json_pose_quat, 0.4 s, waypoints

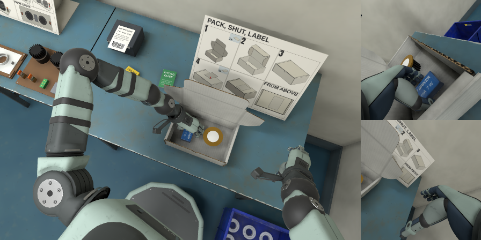R 450 -196 1068, 0 0 -100, 100 0 0, 81, tips 13 -10 103, 18 89 104, 3 90 105, -11 90 102. L 433 104 822, 0 0 -100, -24 97 0, 56, tips 12 -4 104, 18 -73 106, 3 -73 106, -10 -73 102. Base. Camera 211 -21 1777, 24 18 -95, 58 -82 -1
{"right": {"position": [0.450, -0.196, 1.068], "rotation": [0.001, -0.707, -0.707, 0.001], "gripper": 0.081, "thumb": [0.013, -0.010, 0.103], "index": [0.018, 0.089, 0.104], "middle": [0.003, 0.090, 0.105], "ring": [-0.011, 0.090, 0.102]}, "left": {"position": [0.433, 0.104, 0.822], "rotation": [0.002, 0.123, -0.992, 0.001], "gripper": 0.056, "thumb": [0.012, -0.004, 0.104], "index": [0.018, -0.073, 0.106], "middle": [0.003, -0.073, 0.106], "ring": [-0.010, -0.073, 0.102]}, "base": [0.000, 0.000, 0.000]}

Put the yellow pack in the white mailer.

{"right": {"rotation": [0.000, -0.707, -0.707, 0.000]}, "left": {"position": [0.429, 0.104, 0.863], "rotation": [-0.010, 0.190, -0.981, -0.034], "gripper": 0.057, "thumb": [0.013, -0.005, 0.105], "index": [0.018, -0.074, 0.106], "middle": [0.003, -0.074, 0.106], "ring": [-0.010, -0.074, 0.102]}}
